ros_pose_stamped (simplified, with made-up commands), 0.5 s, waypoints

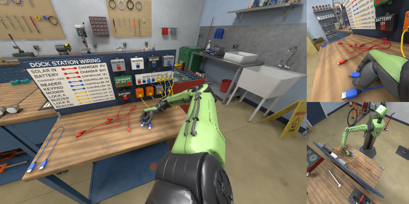R 399 -473 13, 0 73 -68, 100 1 0, 11, tips 16 29 124, 15 65 125, 7 44 72, -10 40 64. Base. Head -60 36. Camera 94 -76 546, 41 -70 -58, -86 -50 0
pose: {position: {x: 0.3991, y: -0.4729, z: 0.0129}, orientation: {x: -0.646, y: -0.652, z: -0.280, w: 0.281}}
gripper: {position: 0.0105}
thumb: {thumb_x: 0.0157, thumb_y: 0.0288, thumb_z: 0.1237}
index: {index_x: 0.0153, index_y: 0.0651, index_z: 0.1251}
middle: {middle_x: 0.0067, middle_y: 0.0436, middle_z: 0.0720}
ring: {ring_x: -0.0098, ring_y: 0.0401, ring_z: 0.0640}
base: {forward: 0.0000, left: 0.0000, turn_left: 0.000}
head: {pan: -1.044, tilt: 0.620}

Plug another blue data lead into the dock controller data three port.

pose: {position: {x: 0.3988, y: -0.4723, z: 0.0128}, orientation: {x: -0.646, y: -0.652, z: -0.280, w: 0.280}}
gripper: {position: 0.0000}
thumb: {thumb_x: 0.0168, thumb_y: 0.0458, thumb_z: 0.1188}
index: {index_x: 0.0179, index_y: 0.0495, index_z: 0.1195}
middle: {middle_x: 0.0066, middle_y: 0.0438, middle_z: 0.0726}
ring: {ring_x: -0.0099, ring_y: 0.0404, ring_z: 0.0633}
base: {forward: 0.0000, left: 0.0000, turn_left: -0.001}
